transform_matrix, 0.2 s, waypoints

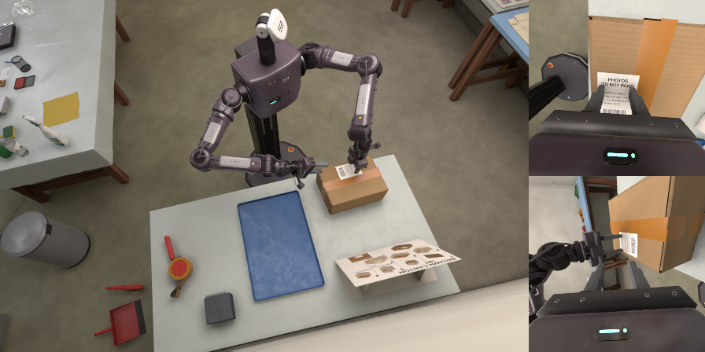R 509 -26 253, 28 85 -45, -14 -43 -89, 44. L 561 141 155, 0 0 -100, 95 -31 0, 44. Base. Camera 980 -503 1492, -43 17 -89, 54 84 -10
right matrix: 0.948 -0.140 0.284 0.509 -0.317 -0.428 0.846 -0.026 0.003 -0.893 -0.451 0.253; gripper: 0.044
left matrix: 0.311 0.950 -0.001 0.561 0.950 -0.311 0.000 0.141 0.000 -0.001 -1.000 0.155; gripper: 0.044
base: 0.000 0.000 0.000

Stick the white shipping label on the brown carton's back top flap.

right matrix: 0.951 -0.139 0.276 0.504 -0.309 -0.429 0.849 -0.038 0.000 -0.892 -0.451 0.275; gripper: 0.047
left matrix: 0.313 0.950 -0.002 0.555 0.950 -0.313 -0.002 0.122 -0.002 -0.001 -1.000 0.155
